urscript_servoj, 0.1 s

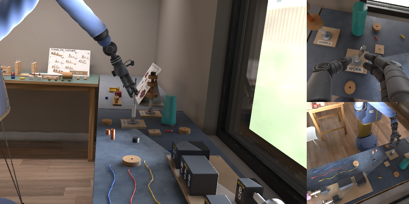R joints 140 15 -138 109 -44 6 -98, 855 -56 189, 50 2 -87, 10 -99 3, 32, tips 0 -28 176, 15 27 178, -15 26 178. Torso joints 507. Base. Camera 684 -1747 529, 17 96 -22, 99 -15 7
servoj([2.4380, 0.2667, -2.4032, 1.8960, -0.7596, 0.1073, -1.7140])
rq_move(201)
set_thumb([0.000, -0.028, 0.176])
set_index([0.015, 0.027, 0.178])
set_middle([-0.015, 0.026, 0.178])
set_torso([0.507])
set_base([0.000, 0.000, 0.0000])

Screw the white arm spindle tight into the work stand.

servoj([2.3881, 0.3989, -2.4399, 2.0281, -0.5574, -0.1912, -1.9413])
rq_move(200)
set_thumb([0.000, -0.028, 0.177])
set_base([0.000, 0.000, 0.0001])
